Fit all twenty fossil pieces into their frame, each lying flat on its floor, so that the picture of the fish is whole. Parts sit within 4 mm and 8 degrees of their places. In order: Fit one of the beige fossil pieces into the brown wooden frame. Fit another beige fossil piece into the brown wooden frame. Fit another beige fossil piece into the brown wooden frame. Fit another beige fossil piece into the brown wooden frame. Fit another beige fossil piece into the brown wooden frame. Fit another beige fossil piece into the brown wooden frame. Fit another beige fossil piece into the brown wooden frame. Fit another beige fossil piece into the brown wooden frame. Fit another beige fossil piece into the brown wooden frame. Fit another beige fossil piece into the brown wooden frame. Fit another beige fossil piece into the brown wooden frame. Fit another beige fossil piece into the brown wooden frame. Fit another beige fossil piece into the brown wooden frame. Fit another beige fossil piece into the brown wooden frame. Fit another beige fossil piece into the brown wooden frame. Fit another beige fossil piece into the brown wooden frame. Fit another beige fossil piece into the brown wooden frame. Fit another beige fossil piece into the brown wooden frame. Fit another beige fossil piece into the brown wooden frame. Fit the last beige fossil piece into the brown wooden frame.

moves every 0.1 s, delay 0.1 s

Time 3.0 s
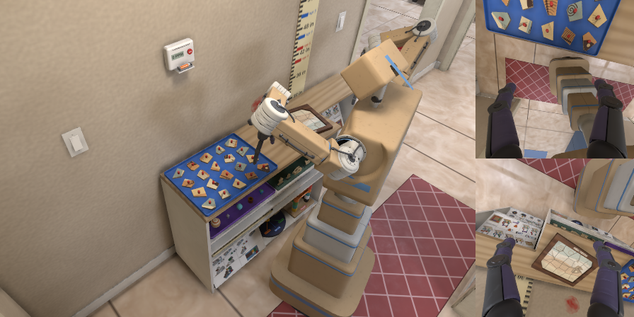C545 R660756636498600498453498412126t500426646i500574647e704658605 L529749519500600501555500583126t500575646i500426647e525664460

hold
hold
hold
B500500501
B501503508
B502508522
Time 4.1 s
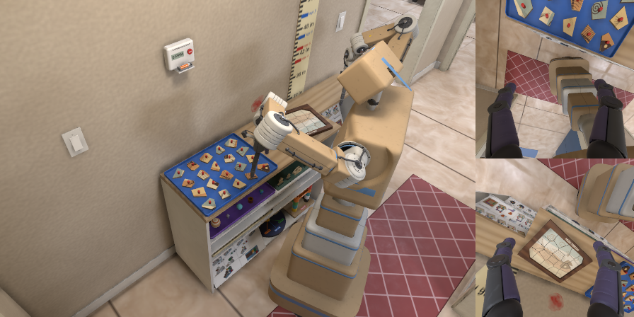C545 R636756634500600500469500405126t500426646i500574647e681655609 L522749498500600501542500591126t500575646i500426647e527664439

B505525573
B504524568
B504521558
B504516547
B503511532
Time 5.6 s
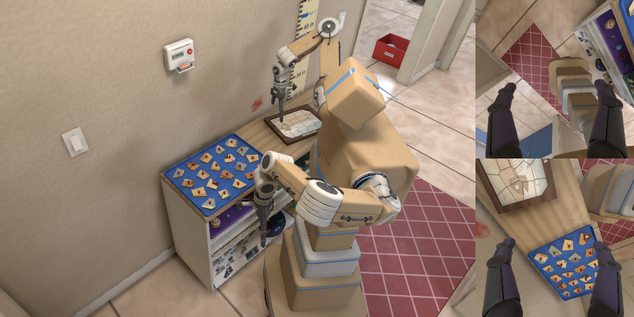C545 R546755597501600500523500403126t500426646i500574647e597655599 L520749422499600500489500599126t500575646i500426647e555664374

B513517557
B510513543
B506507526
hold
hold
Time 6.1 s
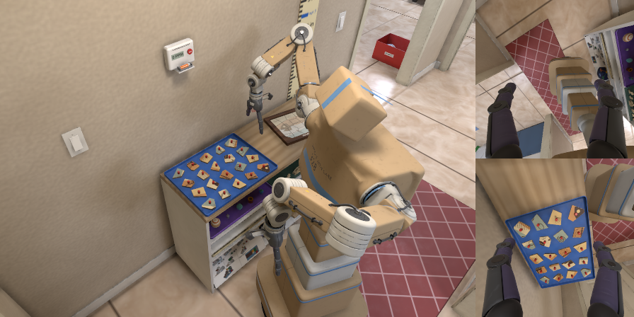C545 R520755575501600500540500408126t500426646i500574647e571656587 L526749398499600500471499596126t500575646i500426647e569664358

hold
hold
hold
hold
hold
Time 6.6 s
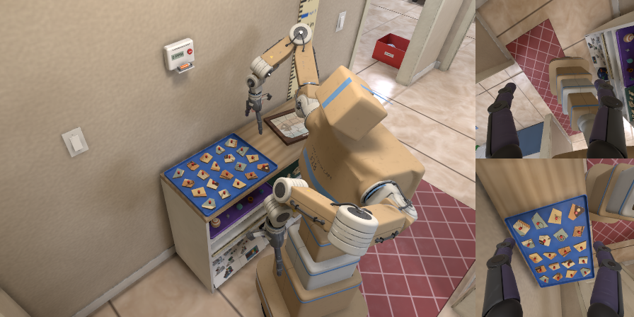C545 R520756575501600500540500409126t500426646i500574647e570656587 L527749398499600500471500596126t500575646i500426647e569664358

R503501499 L503501500
R503503499e485512505 L503504499e485505518
R502509498e485522507 L503511498e483516516
R502517497e485532508 L503519498e482527514
R502524497e484538509 L502526499e480534515
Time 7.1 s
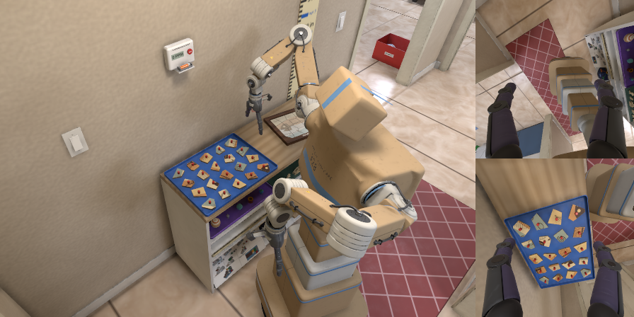C545 R520757576500600500540499408126t500426646i500574647e570658588 L527751399499600500471500596126t500575646i500426647e569667357

R502527498e483538509 L502529499e480534515
R502524498e484534507 L502526498e482529516
R502521498e485532505 L503523498e484526516
R502519498e486531504 L503521498e484525516
R502519497e486530504 L503521499e484525517
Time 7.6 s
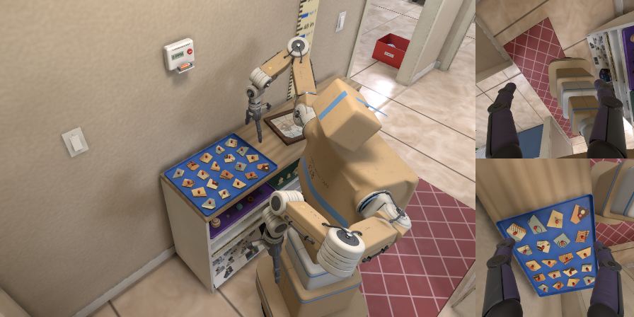C545 R520770576501600500540499408126t500426646i500574647e570673591 L527763399499600500471500596126t500575646i500426647e566684355

R502519498e486531504 L503520499e484524517
R502517498e487530504 L502518499e485520518
R502512498e489526503 L503514499e487514519
Re489517502
L503501499
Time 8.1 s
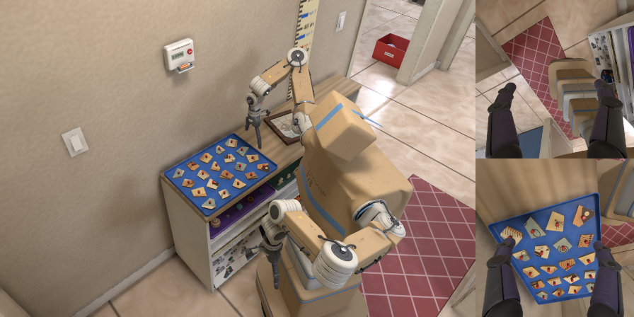C545 R520779576501600500540499408126t500426646i500574647e570685591 L527772399499600500471500596126t500575646i500426647e564696354

hold
hold
hold
R501513497500501500500t500509500i500491500
R501525497500502501500t500512500i500488500
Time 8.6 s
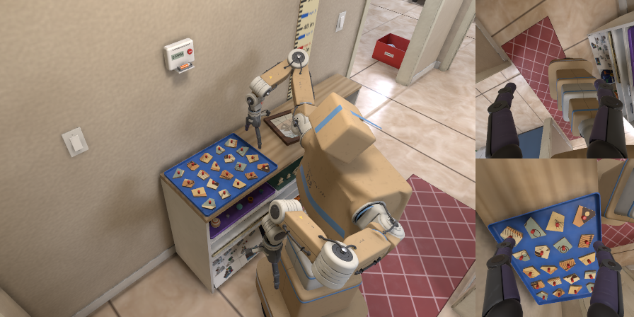C545 R520779576501600500540500408126t500426646i500574647e571686591 L527772399499600500471500596126t500575646i500426647e565696354

R502531497501504501500t500511500i500489500
R502527497501506500500t500508499i500490499
R501524496500506500500t500506500i500489500
R501522497500505501500t500505500i500489500
R502518498t500506500i500488500
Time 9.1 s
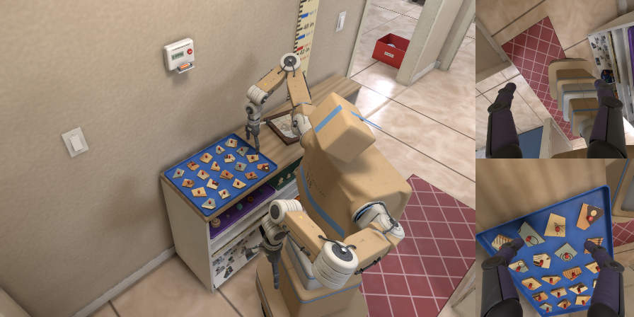C545 R520793575501600500533500406098t500442646i500556647e564693595 L527772399499600500471500596126t500575646i500426647e565696354

R502512498t500507500i500489500
Rt500508500i500489500
Rt500508500i500488500
R502500498t500508500i500488500
Rt500508500i500488500
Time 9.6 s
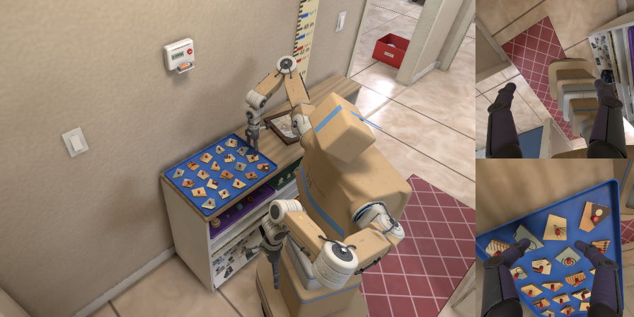C545 R520798575500600500531500405070t500452646i500539647e562696596 L527772399499600500471500596126t500575646i500426647e565696354

Rt500508500i500488500
Rt500511500i500494500
Rt500512500i500495500
Rt500512500
Rt500503499i500492498
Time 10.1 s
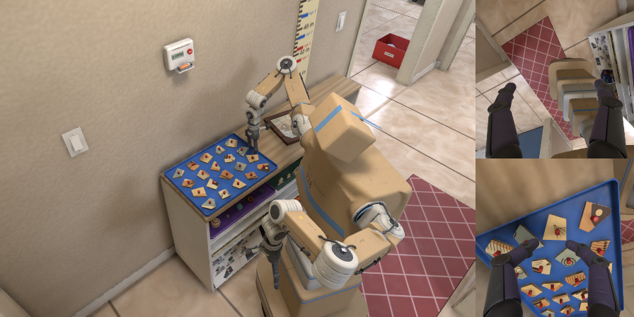C545 R520798575500600500531500405041t500468646i500525647e562696596 L527772399499600500471500596126t500575646i500426647e565696354

Rt500513496i500478492
Rt500503500i500501500
R502499497
hold
R502500498
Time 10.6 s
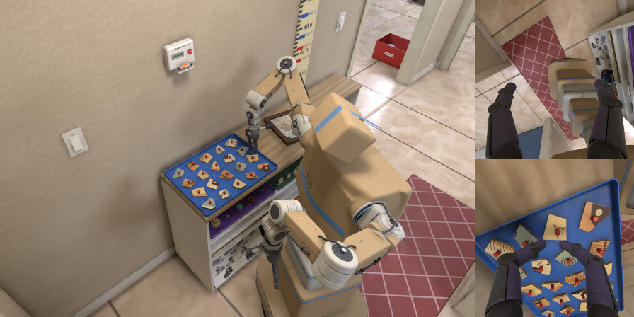C545 R520798575500600500531500405024t500477645i500518645e562696596 L527772399499600500471500596126t500575646i500426647e565696354

hold
hold
R503504497
R504509497
R504513496
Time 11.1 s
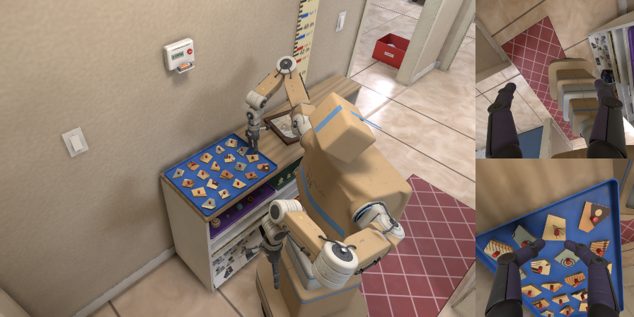C545 R520799574500600500531500405030t500476646i500523646e562697596 L527772399499600500471500596126t500575646i500426647e565696354

R503515496
R503512496
R503507497
hold
hold
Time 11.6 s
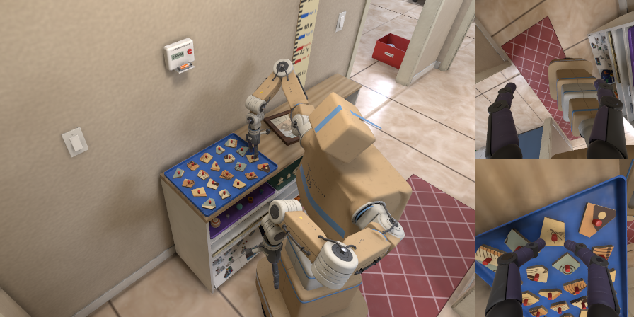C545 R521805573500600500531500405030t500476646i500523646e559701597 L527772399499600500471500596126t500575646i500426647e565696354

hold
R502506499t500505500i500495500
R502511499
R502514499t500505500i500495500
R502513499t500505500i500495500
R501509499t500505500i500495500
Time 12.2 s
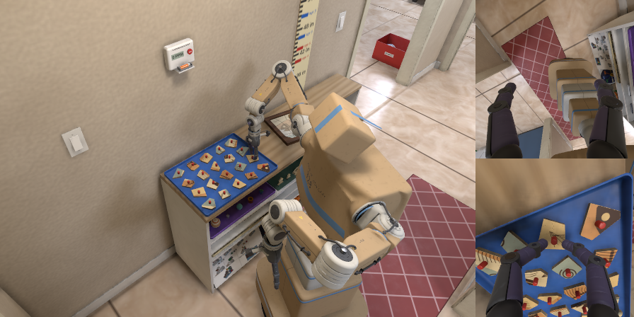C545 R521808573500600500531500405021t500481646i500519646e558703597 L527772399499600500471500596126t500575646i500426647e565696354

R501505499t500505500i500495500
Rt500505500i500495500
R502501498t500505500i500495500
Rt500501500i500498500
R502500498t500504498i500494497
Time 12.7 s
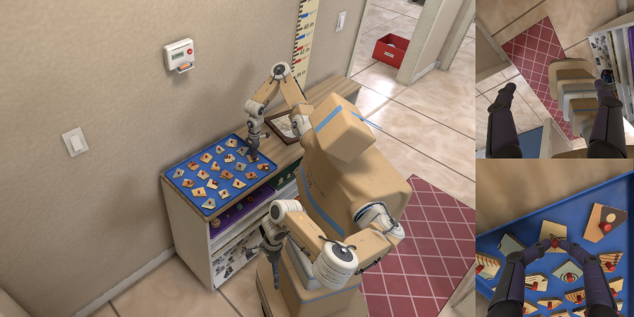C545 R521810573500600500531500405009t500487647i500513647e557705598 L527772399499600500471500596126t500575646i500426647e565696354

R502496498t500508496i500489495
R502492499t500511495i500484493
R502489499
R502490498
hold
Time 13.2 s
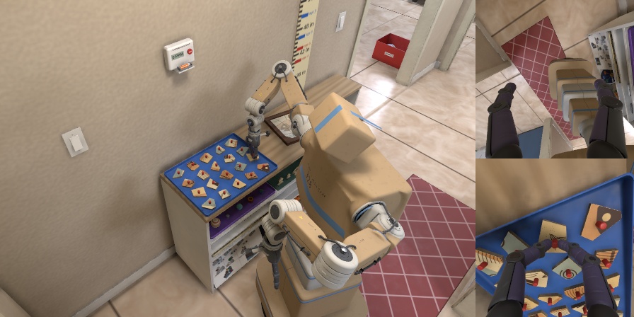C545 R521807573500600500531500405007t500488646i500511646e558703597 L527772399499600500471500596126t500575646i500426647e565696354

hold
hold
R502495500500499500500
R504489502500497500500
R507484508500493500500
R510482515500488500500
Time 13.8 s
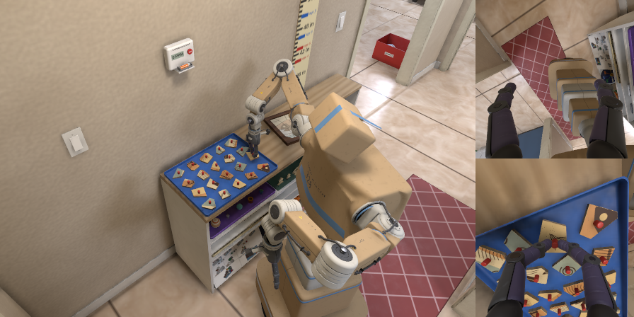C545 R521805574500600500533500405007t500488646i500511646e560700597 L527772399499600500471500596126t500575646i500426647e565696354

R512486521500484500500
R513493524500481500500
R514498526501480500500
R515499526501480500500
R515499526501481500500
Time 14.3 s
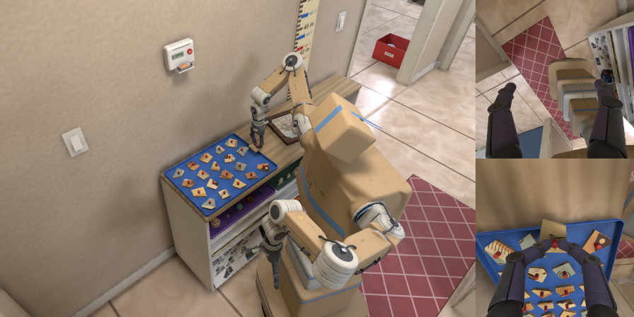C545 R527799585500600500558500418007t500488646i500511646e570690594 L527772399499600500471500596126t500575646i500426647e565696354

R516499525500480500500
R515500526500480500500
R515500526501480500500
R515500526501480500500
R516500525501480500500
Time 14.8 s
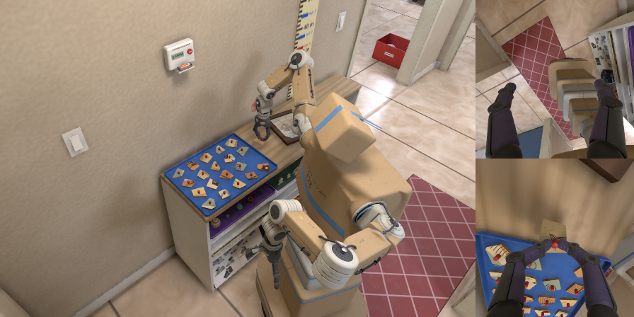C545 R534799599500600500582500443007t500488646i500511646e576686592 L527772399499600500471500596126t500575646i500426647e565696354

R516499526501480500500
R516499526500480500500
R515500525500480500500
R515500526501480500500
R515500526501480500500
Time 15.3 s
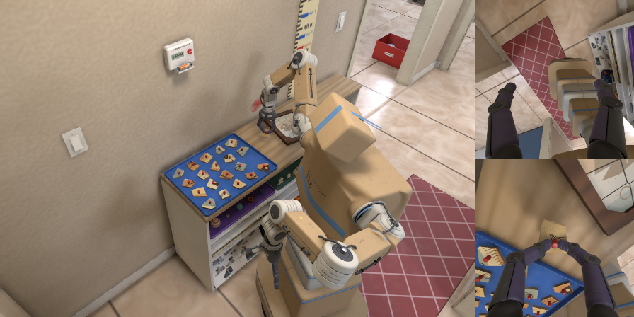C545 R541799612500600500597500475006t500488646i500511646e578685591 L527772399499600500471500596126t500575646i500426647e565696354

R516499526501480500500
R516500526501480500500
R516500526501480500500
R515500525500480500500
R515499525500480500500
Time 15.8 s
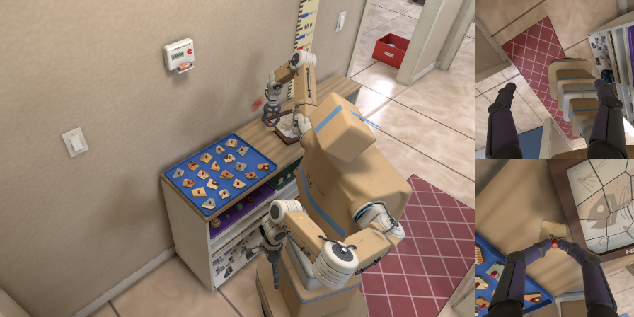C545 R548799626500600500599500510006t500488646i500511646e577685591 L527772399499600500471500596126t500575646i500426647e565696354

R516499525501480500500
R516499526501480500500
R515500526501480500500
R515500525500480500500
R515501523500482500500
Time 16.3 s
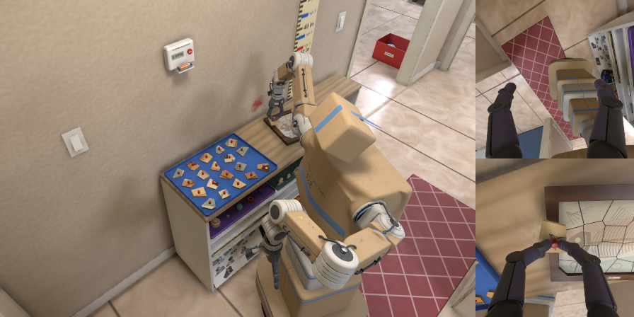C545 R555799640500600500590500544006t500488646i500511646e574689593 L527772399499600500471500596126t500575646i500426647e565696354

R513502520501484500500
R509503513501489500500
R506504506501494500500
R504503502501497500500
R502503499
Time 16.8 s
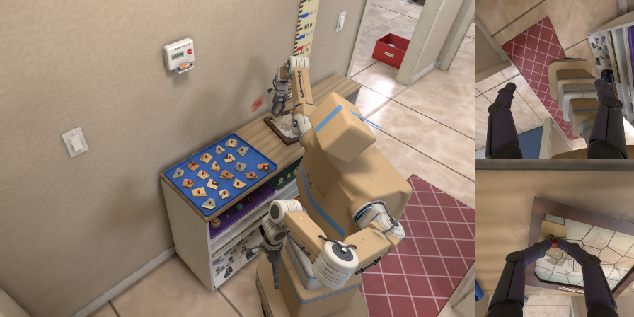C545 R560800649500600500577500564006t500488646i500511646e573694596 L527772399499600500471500596126t500575646i500426647e565696354

hold
hold
hold
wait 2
R502505499
R502510500
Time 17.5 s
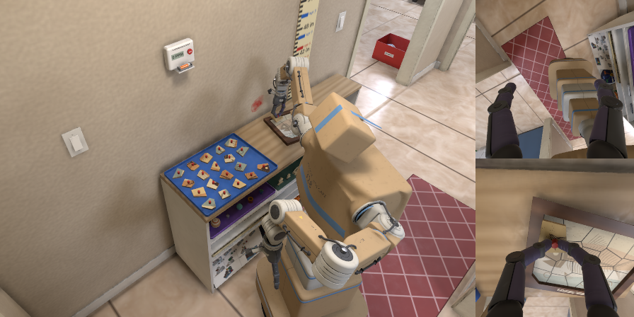C545 R560801650500600501576499565006t500488646i500511646e572694596 L527772399499600500471500596126t500575646i500426647e565696354

R501511499
R502509499500500500500
R502507498
R502506498
R501505498
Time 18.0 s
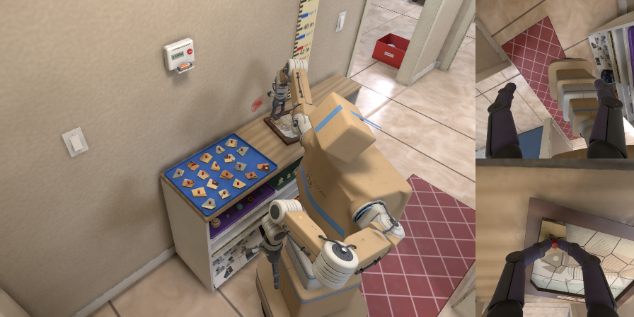C545 R560806650500600500576500565006t500488646i500511646e572698598 L527772399499600500471500596126t500575646i500426647e565696354

R501504499
R500503499
R500502499
R501502499
hold
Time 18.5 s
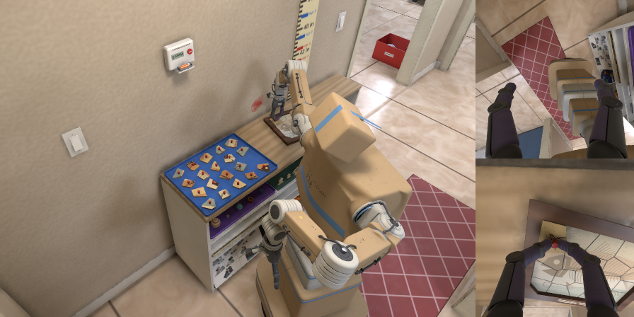C545 R559808650500600500576500565006t500488646i500511646e571700598 L527772399499600500471500596126t500575646i500426647e565696354

R502502498
R502501498
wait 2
Rt500505498i500492497
Rt500499500i500499500
R502499498t500498500i500502500
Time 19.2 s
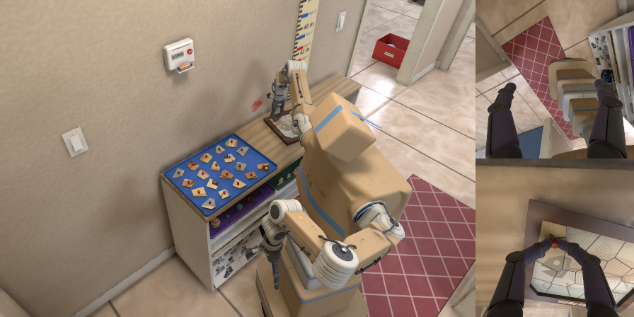C545 R559808650500600500576500565007t500488646i500511646e571700599 L527772399499600500471500596126t500575646i500426647e565696354

R502496498t500496500i500504500
R502491498t500490500i500510500
R502486497500501500500i500511500
R498485490500504500500i500507500
R493488480500507500500
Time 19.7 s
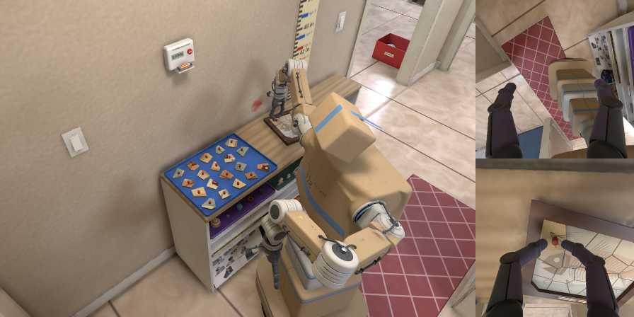C545 R559805650500600500576500565025t500478646i500520647e571698598 L527772399499600500471500596126t500575646i500426647e565696354

R487493466500512500500t500499500
R483498456499516500500e495497498
R480500451499518500500
R478500448500519500500
R479500448500519500500
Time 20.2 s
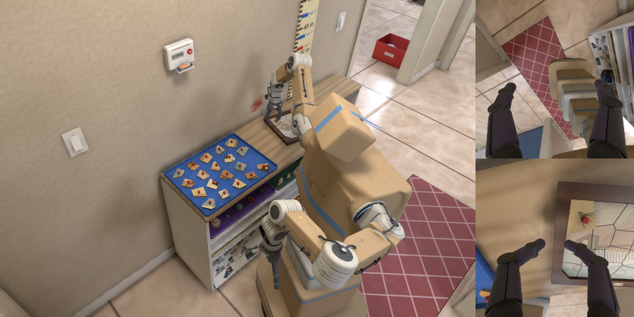C545 R550802633500600500589500546030t500476646i500523646e574688593 L527772399499600500471500596126t500575646i500426647e565696354

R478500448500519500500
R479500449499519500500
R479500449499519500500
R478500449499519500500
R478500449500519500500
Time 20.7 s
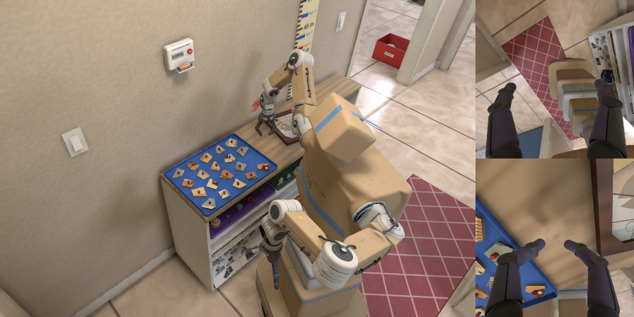C545 R538802607500600501599500514031t500476646i500523646e574685591 L527772399499600500471500596126t500575646i500426647e565696354

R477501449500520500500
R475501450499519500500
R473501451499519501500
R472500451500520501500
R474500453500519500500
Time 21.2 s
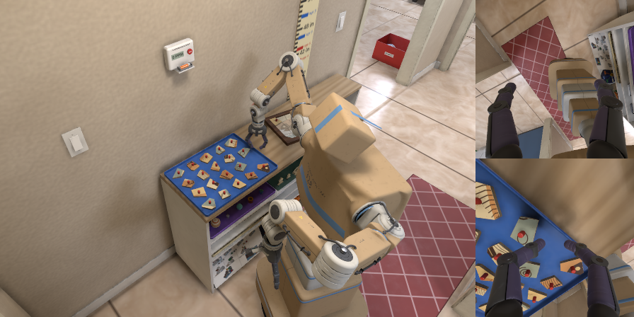C545 R525802581500600500598500480031t500476646i500523646e563690593 L527772399499600500471500596126t500575646i500426647e565696354

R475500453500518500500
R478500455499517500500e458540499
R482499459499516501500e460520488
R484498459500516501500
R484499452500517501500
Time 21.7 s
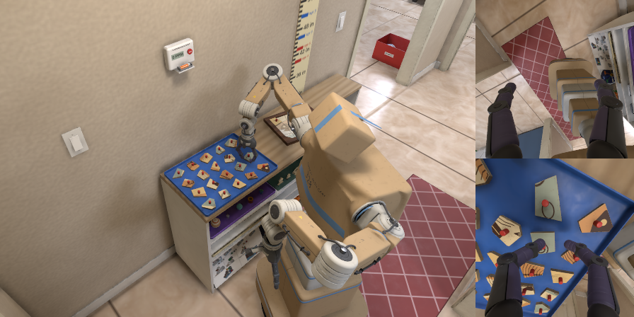C545 R512802560501600500587500451031t500476646i500523646e544705593 L527772399499600500471500596126t500575646i500426647e565696354

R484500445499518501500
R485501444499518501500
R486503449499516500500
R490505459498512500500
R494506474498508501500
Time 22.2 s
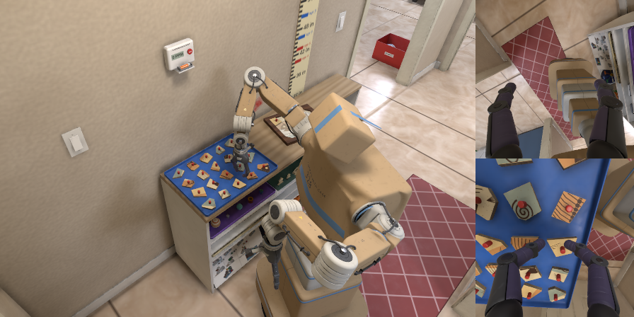C545 R504803536501600502568501426031t500476646i500523646e522695569 L527772399499600500471500596126t500575646i500426647e565696354

R497505487
R500504494
hold
hold
hold
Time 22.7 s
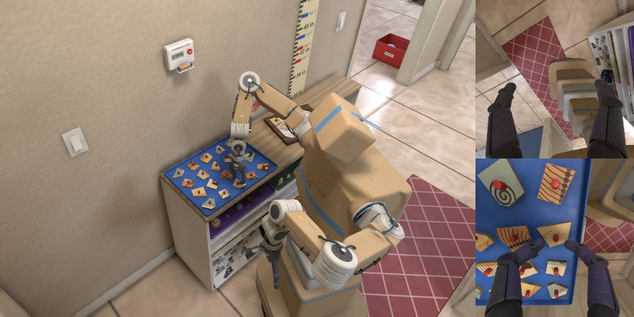C545 R501805529500600500562500422031t500476646i500523646e518696564 L527772399499600500471500596126t500575646i500426647e565696354

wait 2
R503505497t500505500i500495500
R504509497
R503512497t500505500i500495500
R503511497t500505500i500495500
R503508498t500505500i500495500
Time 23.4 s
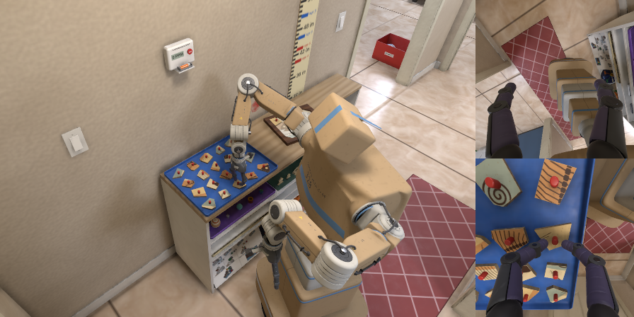C545 R502809529500600500562500422020t500482646i500518646e516698563 L527772399499600500471500596126t500575646i500426647e565696354

R503504498t500505500i500495500
R502502498t500505500i500495500
Rt500505500i500495500
R502499498t500501500i500499500
R502498498t500504498i500493497
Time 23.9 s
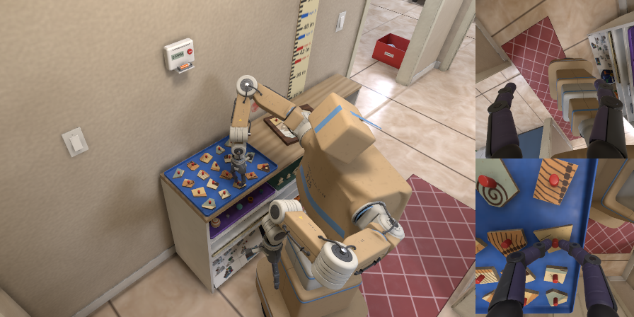C545 R502810529500600500562500422009t500488646i500513647e515699562 L527772399499600500471500596126t500575646i500426647e565696354

R502495498t500508496i500487494
R503491498t500510495i500484492
R503490498
R502491498t500510496i500484493
R502495497
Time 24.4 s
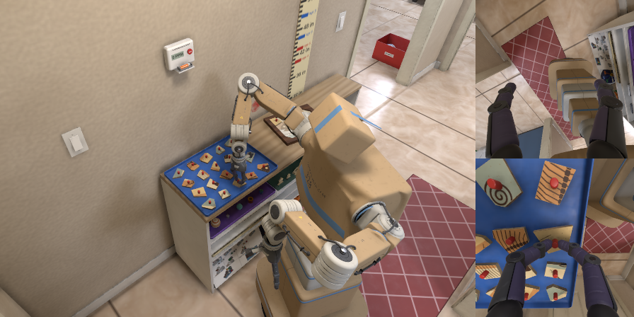C545 R502807529500600500562500422006t500489645i500512646e517697563 L527772399499600500471500596126t500575646i500426647e565696354

hold
hold
R502500498
R502499499
R503495501
R505491505500498500500
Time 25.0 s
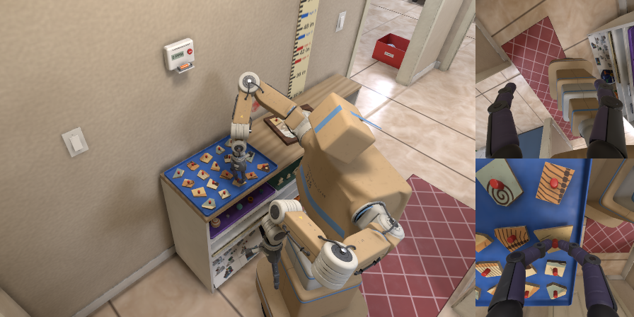C545 R502806529500600500562500422006t500489646i500512646e517696563 L527772399499600500471500596126t500575646i500426647e565696354

R509486518501495500500
R513484533501492500500
R517487545500489500500
R519493550500487499500e544526557
R520498546501488499500e541534548
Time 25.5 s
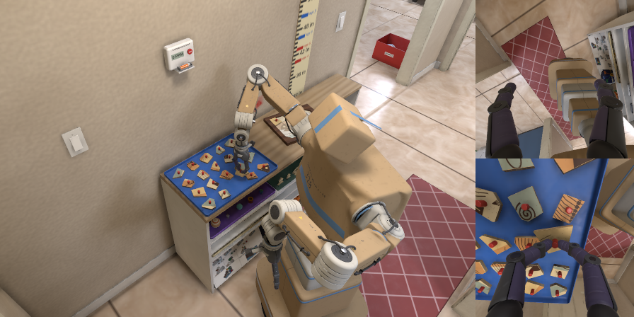C545 R506799542499600500570500429006t500489646i500512646e529695578 L527772399499600500471500596126t500575646i500426647e565696354

R519500538501490499500e535530534
R518500534502490500500e532519524
R520499533502490500500e531498514
R523499535502490500500e530483506
R525499538501490500500e531477502
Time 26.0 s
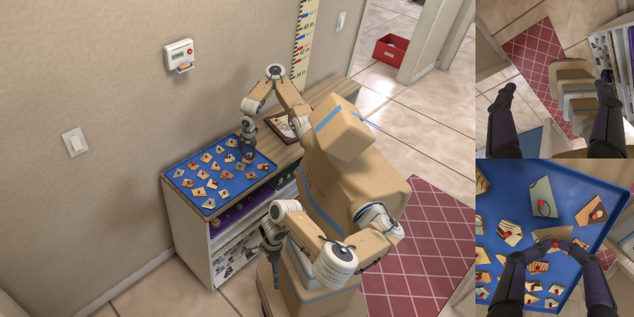C545 R514799563500600499583500444006t500489646i500512646e550704595 L527772399499600500471500596126t500575646i500426647e565696354

R530500543501488500500
R534500546501487500500
R537500547501486500500
R538500548501485499500
R536500550501485499500
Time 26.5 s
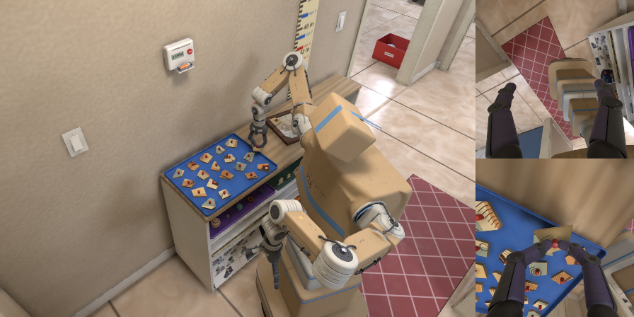C545 R529799585500600500593500463006t500489646i500512646e571689593 L527772399499600500471500596126t500575646i500426647e565696354

R533500551500486500500
R532499552500486500500
R531499552501485500500
R530500552501485500500
R529500552501485500500
